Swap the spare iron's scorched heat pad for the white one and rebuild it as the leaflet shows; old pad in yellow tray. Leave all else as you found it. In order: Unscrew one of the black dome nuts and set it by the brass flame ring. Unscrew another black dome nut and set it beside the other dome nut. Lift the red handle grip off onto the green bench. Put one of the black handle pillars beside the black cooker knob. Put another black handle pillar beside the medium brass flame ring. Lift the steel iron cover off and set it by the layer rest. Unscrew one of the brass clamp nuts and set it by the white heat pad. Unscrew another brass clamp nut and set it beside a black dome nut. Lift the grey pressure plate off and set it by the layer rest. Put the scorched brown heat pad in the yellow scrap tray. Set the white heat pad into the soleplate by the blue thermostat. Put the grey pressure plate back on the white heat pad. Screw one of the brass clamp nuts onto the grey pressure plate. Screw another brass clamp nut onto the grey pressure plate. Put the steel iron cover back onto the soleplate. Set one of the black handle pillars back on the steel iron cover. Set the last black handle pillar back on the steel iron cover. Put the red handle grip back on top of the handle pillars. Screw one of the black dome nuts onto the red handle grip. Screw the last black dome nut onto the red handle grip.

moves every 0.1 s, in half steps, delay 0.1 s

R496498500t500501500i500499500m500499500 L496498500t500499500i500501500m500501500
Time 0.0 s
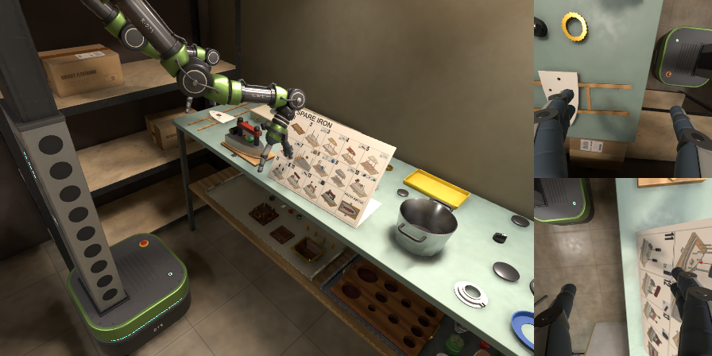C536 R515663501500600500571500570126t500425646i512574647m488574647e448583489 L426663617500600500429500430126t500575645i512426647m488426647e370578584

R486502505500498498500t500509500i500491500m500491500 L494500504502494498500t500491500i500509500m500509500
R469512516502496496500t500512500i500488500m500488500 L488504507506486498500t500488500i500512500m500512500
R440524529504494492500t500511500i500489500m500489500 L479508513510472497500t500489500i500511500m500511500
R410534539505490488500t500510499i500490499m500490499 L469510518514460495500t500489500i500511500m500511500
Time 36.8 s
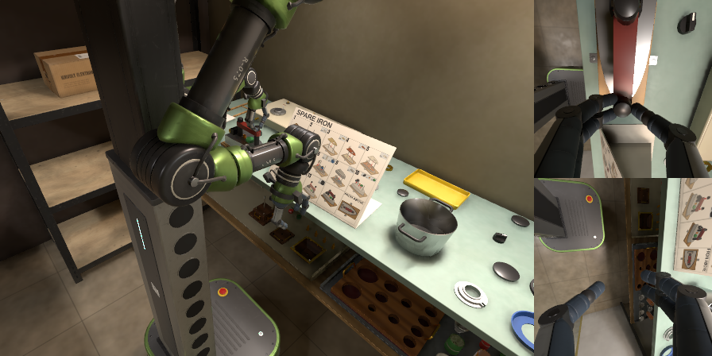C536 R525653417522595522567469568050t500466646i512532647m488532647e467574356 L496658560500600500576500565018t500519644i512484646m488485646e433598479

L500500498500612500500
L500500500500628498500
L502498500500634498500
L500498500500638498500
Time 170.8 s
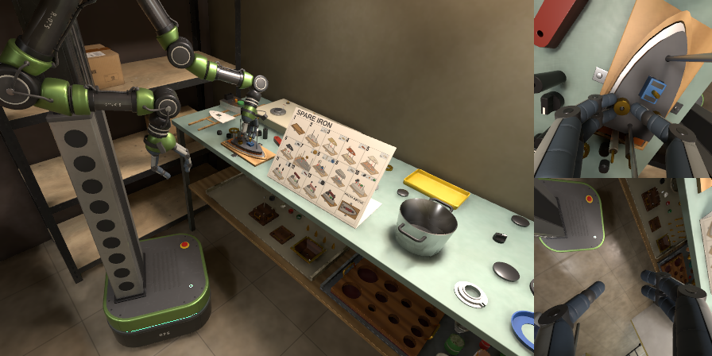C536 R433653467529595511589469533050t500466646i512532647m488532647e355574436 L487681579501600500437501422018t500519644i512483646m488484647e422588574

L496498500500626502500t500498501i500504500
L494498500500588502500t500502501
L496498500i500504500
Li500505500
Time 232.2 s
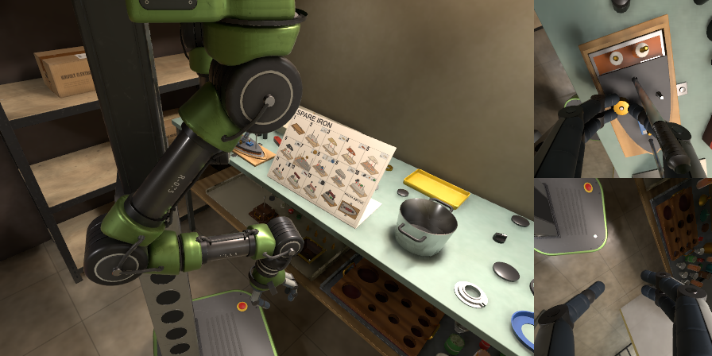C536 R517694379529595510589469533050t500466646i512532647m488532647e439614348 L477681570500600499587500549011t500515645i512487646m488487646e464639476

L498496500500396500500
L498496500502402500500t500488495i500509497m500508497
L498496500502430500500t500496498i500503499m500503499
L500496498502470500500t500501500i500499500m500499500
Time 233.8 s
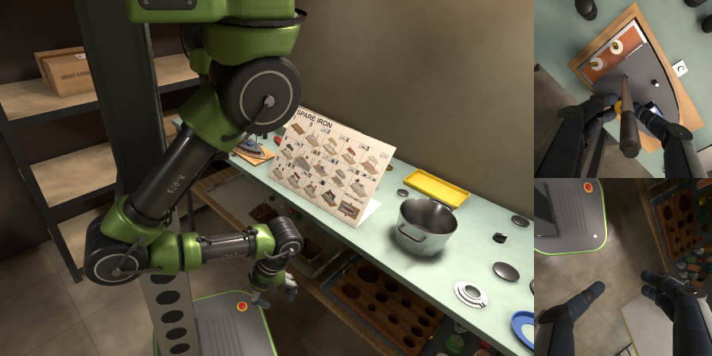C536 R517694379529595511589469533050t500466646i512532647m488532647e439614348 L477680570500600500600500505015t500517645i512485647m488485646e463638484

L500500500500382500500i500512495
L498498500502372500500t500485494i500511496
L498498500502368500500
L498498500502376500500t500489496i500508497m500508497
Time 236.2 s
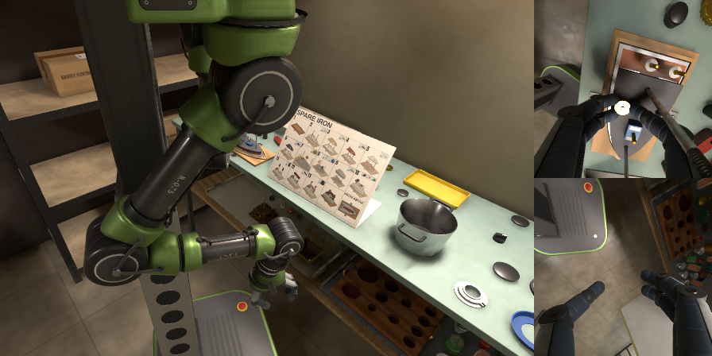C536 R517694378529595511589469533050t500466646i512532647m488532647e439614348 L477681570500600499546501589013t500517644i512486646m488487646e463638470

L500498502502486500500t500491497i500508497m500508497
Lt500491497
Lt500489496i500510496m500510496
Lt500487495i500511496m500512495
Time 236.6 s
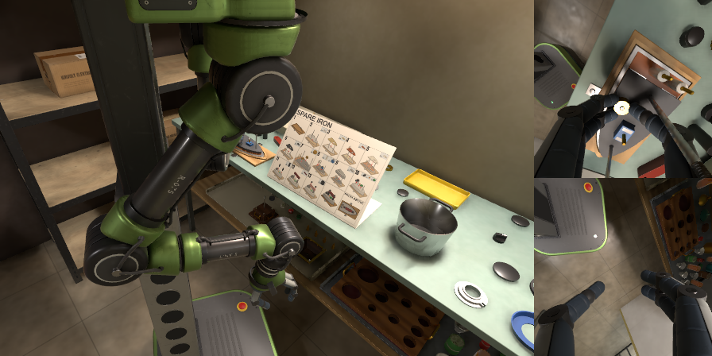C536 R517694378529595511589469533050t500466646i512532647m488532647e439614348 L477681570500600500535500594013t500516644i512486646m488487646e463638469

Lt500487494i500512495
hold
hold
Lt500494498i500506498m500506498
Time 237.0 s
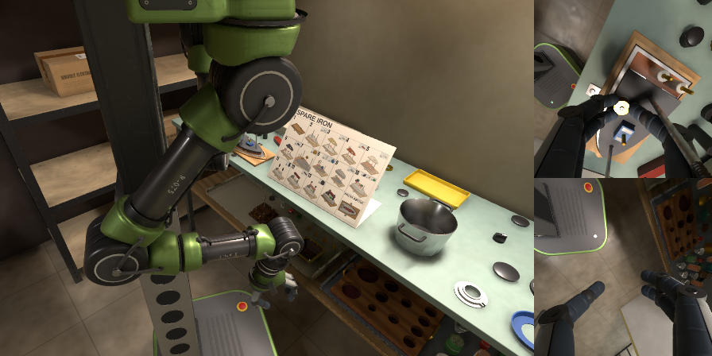C536 R517694378529595511589469533050t500466646i512532647m488532647e439614348 L477681570500600500535500594012t500516644i512486646m488487646e463638469

L500498498500506500500t500500501i500500501m500501500
L500498498500544500500t500502500i500498500m500499500
L500500498498586500500t500502500i500498500m500498500
L500500498498618500500
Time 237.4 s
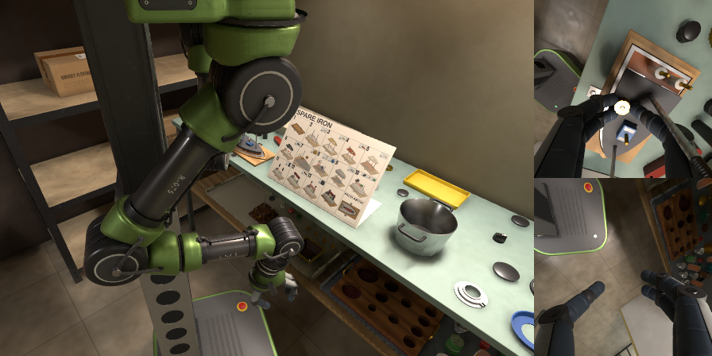C536 R517694378529595511589469533050t500466646i512532647m488532647e439614348 L477680570499600500555501584016t500518645i512484646m488486646e463638471

L502500498500630498500
L502498498500632498500
L502498498500626498500t500502501i500504500m500504500
L500498500500588498500i500499500
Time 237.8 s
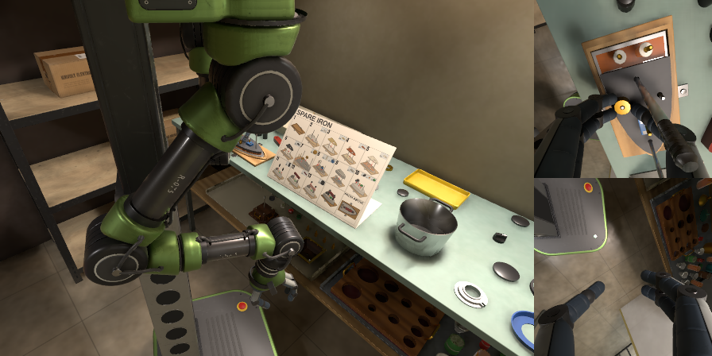C536 R517694379529595511589469533050t500466646i512532647m488532647e439614348 L477681570499600500595501531018t500519644i512483646m488485646e464639478

Lm500504500
Lt500499500i500502500m500501500
L502500498500494500500t500493498i500506498m500504498
L502500500500456500500t500488496i500511497m500508496
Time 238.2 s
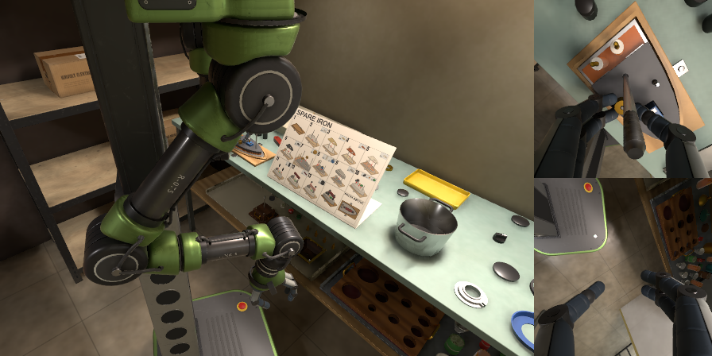C536 R517694379529595511589469533050t500466646i512532647m488532647e439614348 L477680570500600500600500503015t500519645i512485646m488487647e463638484

L500500500500414500500t500488495i500510496m500509496
L500498502500384500500t500493498i500507498m500507498
L500498500500372500500m500507498
L498498500502370500500
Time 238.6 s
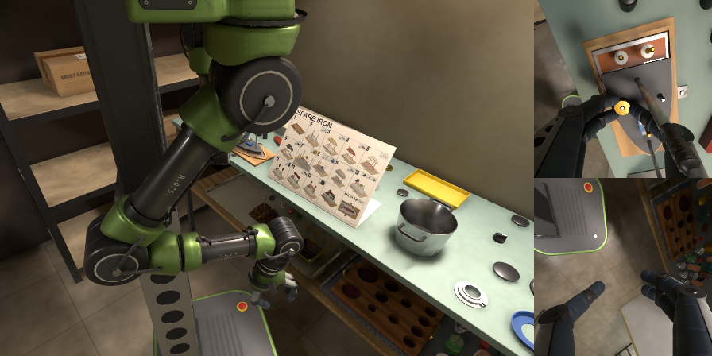C536 R517694379529595511589469533050t500466646i512532647m488532647e439614348 L477681570500600499586501550012t500517644i512487646m488488646e464639478

L498498502502376500500t500495498i500505498m500505498
L500498502502412500500t500498499i500501499m500501499
L500498502502462500500t500500499i500499500m500499500
L500500500502528500500t500502500i500497500m500498500
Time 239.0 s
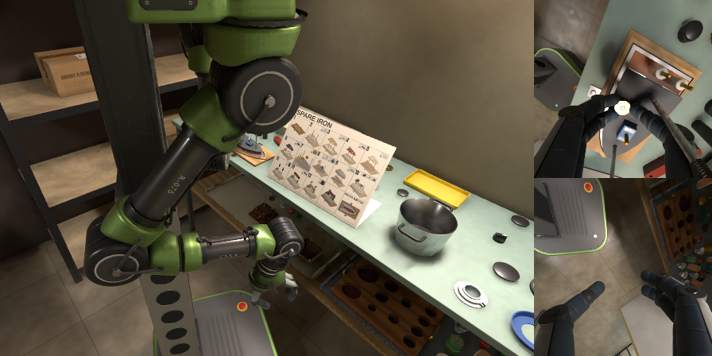C536 R517694378529595511589469533050t500466646i512532647m488532647e439614348 L477680570500600500537500593014t500518644i512486646m488487646e463638470

L500500498500584500500m500498500
L502500498500618500500
L502498498500630500500
L502498498500634498500
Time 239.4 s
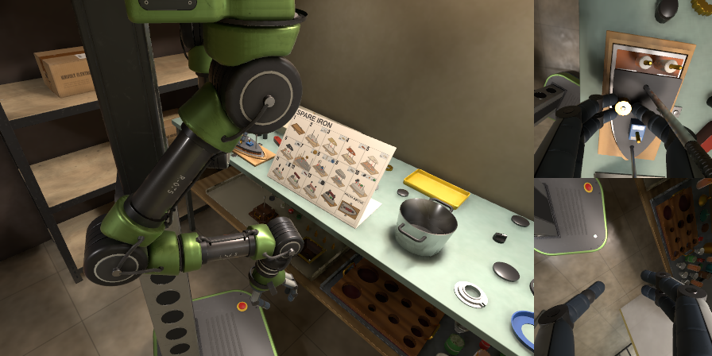C536 R517694379529595511589469533050t500466646i512532647m488532647e439614348 L477681570499600499582501557018t500520645i512484646m488485646e464639475

L502498500500626498500t500498501i500503501m500504500
L500498500500588498500t500497501
Lt500497501i500504500m500505500
Lt500499500i500502499m500501499
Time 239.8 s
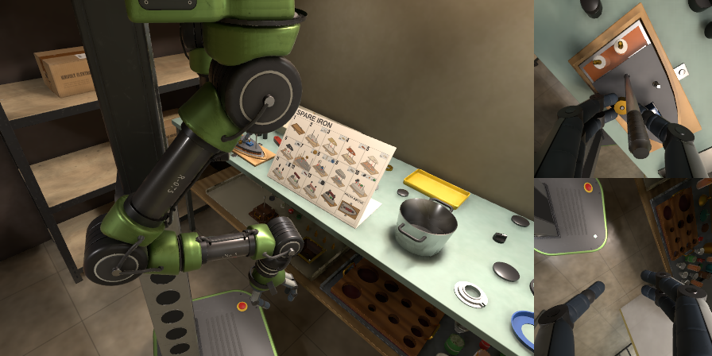C536 R517694379529595511589469533050t500466646i512532647m488532647e439614348 L477680570500600500600500503016t500518646i512485647m488487647e463638484

L502500500500494500500t500495498i500505498m500505498
L502500500500456500500t500490495i500509496m500508496
L500500502500414500500t500491496i500508497m500508497
L500498502500384500500t500491497i500508497m500509497
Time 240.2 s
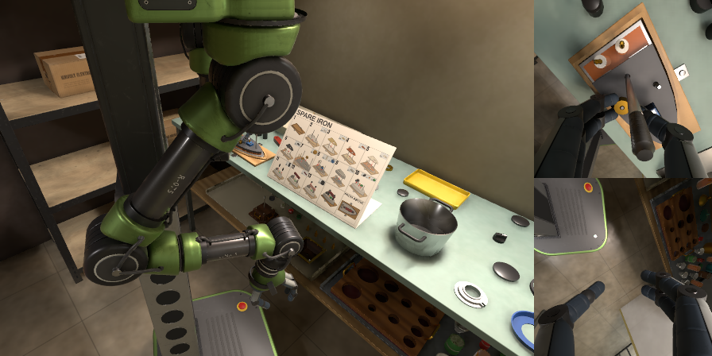C536 R517694379529595511589469533050t500466646i512532647m488532647e439614348 L477681570500600500597500524013t500517644i512487646m488487646e463639481

L500498500500372500500
L498498500502370500500
L498498500502376500500t500494498i500505499m500506498
L500498500502412500500t500498499i500501499m500502499
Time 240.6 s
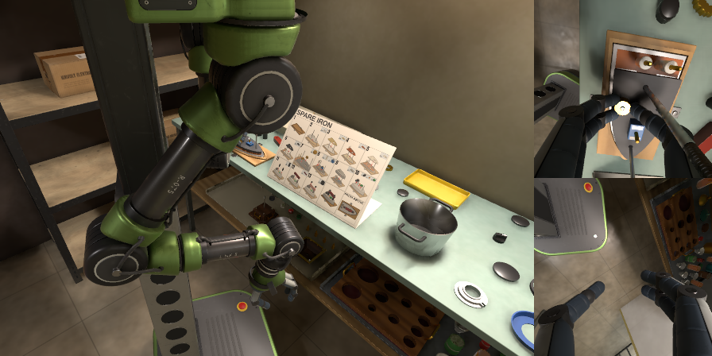C536 R517694378529595511589469533050t500466646i512532647m488532647e439614348 L477681570500600499560501580012t500517645i512487646m488488646e464639473

L500498500502460500500t500501500i500499500m500499500
L500498500500528500500t500502500i500497500m500497500
L500500498500584500500t500502500
L502500498500618500500i500498500
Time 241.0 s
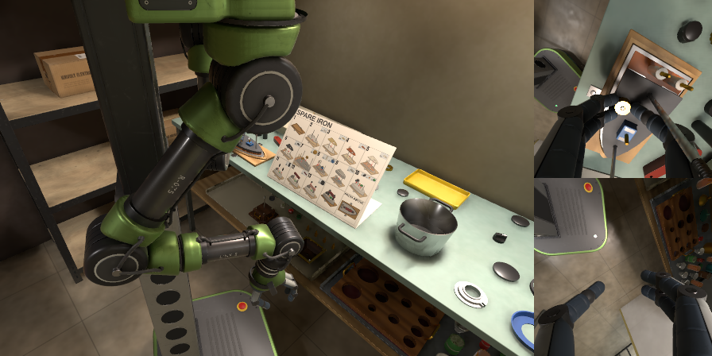C536 R517694378529595511589469533050t500466646i512532647m488532647e439614348 L477680570499600499554501584017t500520645i512485646m488485647e463639471

L502500498500632498500m500499500
L502498500500634498500
L502498500500626498500t500497500i500504500m500504500
L502498500500588498500t500496500m500505500
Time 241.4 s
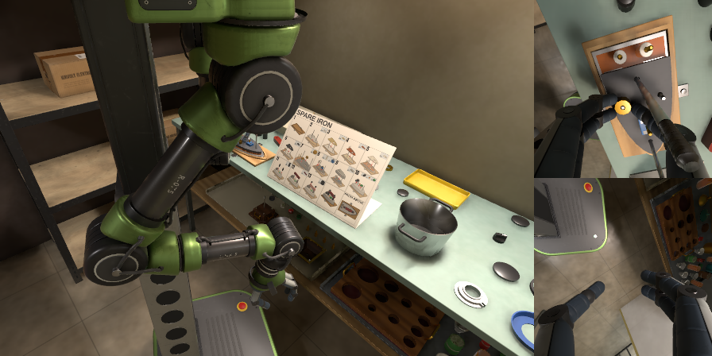C536 R517694379529595511589469533050t500466646i512532647m488532647e439614348 L477681570499600500598501521018t500519645i512484646m488485647e463639481

Li500504500
Lt500499500i500503499m500502499
L500500500500494500500t500495498i500507497m500505497
L500500500500454500500t500489495i500511495m500509495
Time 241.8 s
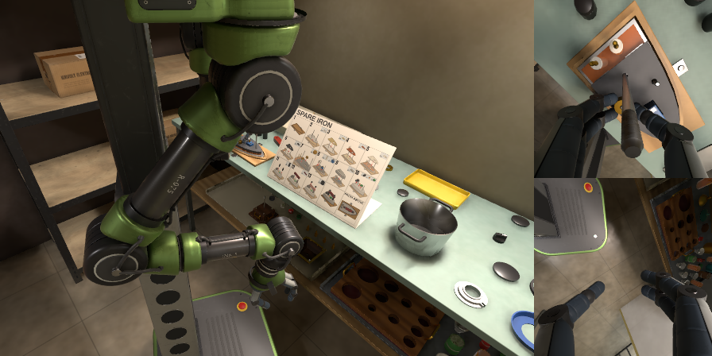C536 R517694379529595511589469533050t500466646i512532647m488532647e439614348 L477680570500600500600500502015t500518645i512484647m488487647e463638485

L500500502500412500500t500488495i500512495m500510496
L500498502500382500500t500488495m500510496
L500498502502372500500
L498498502502370500500
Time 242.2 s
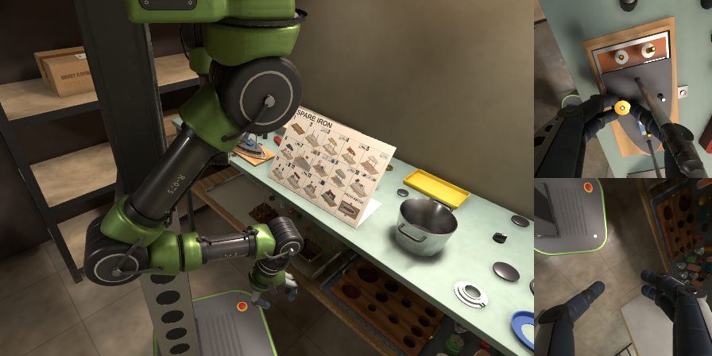C536 R517694378529595511589469533050t500466646i512532647m488532647e439614348 L477681570500600499581501559013t500517644i512486646m488488646e464639475

L498498502502378500500t500491497i500508497m500507498
L498498502502414500500t500497499i500503499m500502499
L498498502502462500500t500501500i500499500m500499500
L498498500500528500500t500502500i500498500m500498500
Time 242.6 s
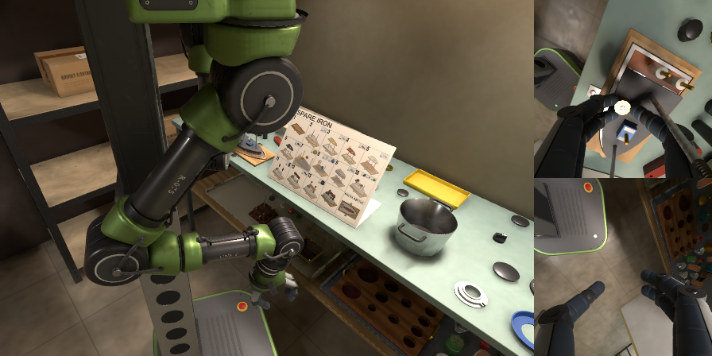C536 R517694378529595511589469533050t500466646i512532647m488532647e439614348 L477681570500600500538500592014t500517645i512485646m488487646e463638470

L500498498500582500500t500502500
L500500498500618500500
L502500498500632500500
L502498500500634498500
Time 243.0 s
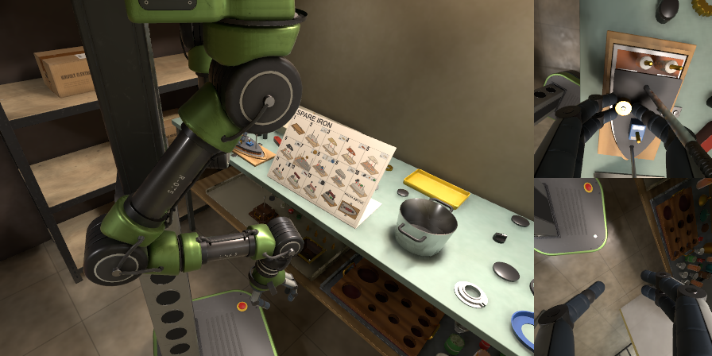C536 R517694379529595511589469533050t500466646i512532647m488532647e439614348 L477681570499600499582501558018t500520645i512484646m488486646e464639475

L502498498500626498500t500502500i500503500m500503500
L502498498500588498500i500504500m500504500
hold
Li500500499m500500499
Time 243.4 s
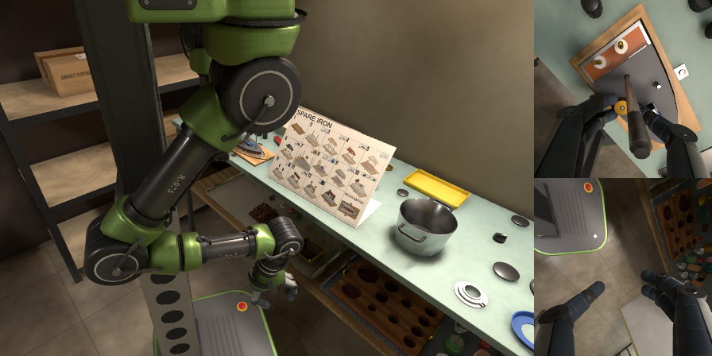C536 R517694379529595511589469533050t500466646i512532647m488532647e439614348 L477680570500600500600500503017t500521645i512485647m488487647e463638484

L500500498500494500500t500496499i500503498m500503498
L502500500500456500500t500491497i500507497m500507497
L500500500500414500500t500488496i500510497m500510497
L500498500500382500500m500509497
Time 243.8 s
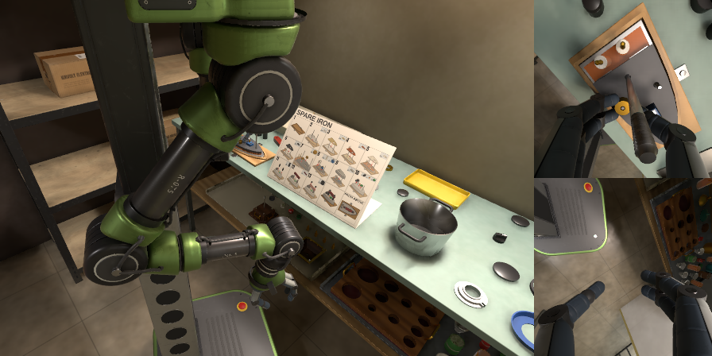C536 R517694379529595511589469533050t500466646i512532647m488532647e439614348 L477681570500600500597500524012t500517644i512487645m488488646e463639481

L500498500500372500500m500510496
L500498500502368500500t500490497i500508497
L500498502502376500500
L500498502504412500500m500509497
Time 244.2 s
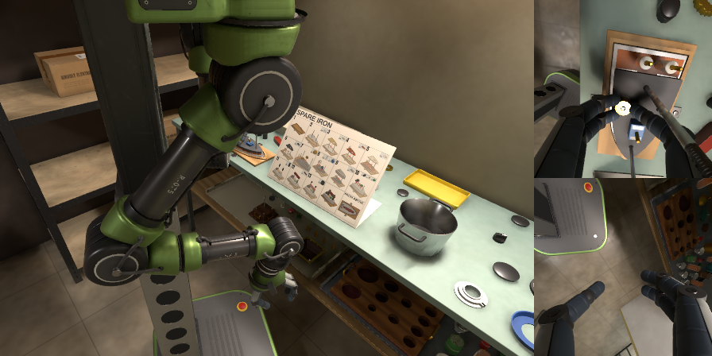C536 R517694378529595511589469533050t500466646i512532647m488532647e439614348 L477681570500600499553501585012t500517644i512488646m488489646e463639471

hold
hold
hold
hold
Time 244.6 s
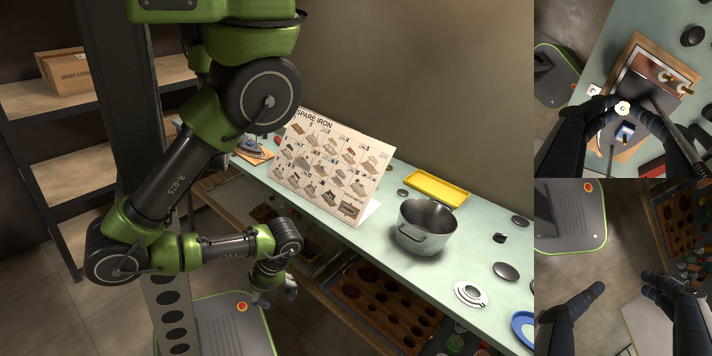C536 R517694378529595511589469533050t500466646i512532647m488532647e439614348 L477681570500600500535500594012t500517644i512487646m488488646e463638469

L500498502500500500500t500493498i500506498m500508497
L500498500500506500500t500498499i500502499m500503499
L500498500500542500500t500501500i500499500m500499500
L500500500500586500500t500502500i500498500m500498500
L502500500500618500500
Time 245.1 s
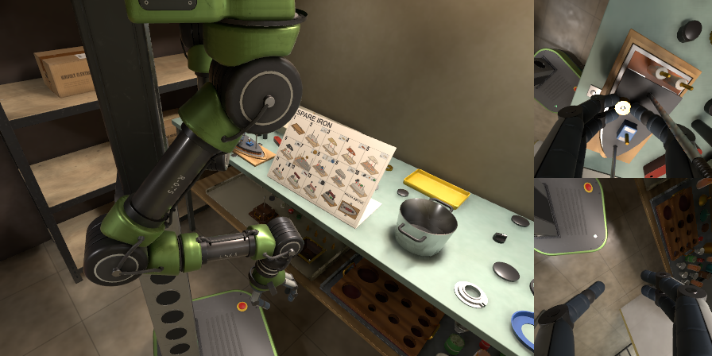C536 R517694378529595511589469533050t500466646i512532647m488532647e439614348 L477680570500600500547500588014t500518644i512486646m488488646e463638469

L502500500500630500500
L502498498500634498500
L500498498500628498500t500499501i500499500
L500498498500590498500t500498501
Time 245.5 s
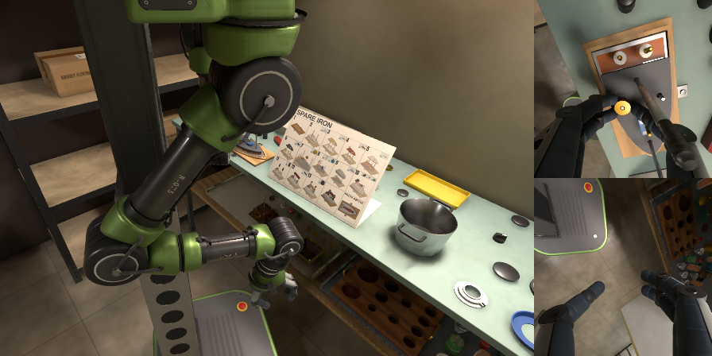C536 R517694379529595511589469533050t500466646i512532647m488532647e439614348 L477680570499600500598501522017t500519644i512484646m488486646e463639481

hold
Lt500496500
L500500500498494500500t500498500i500501500m500502500
L500500500498454500500t500493497i500506498m500506498
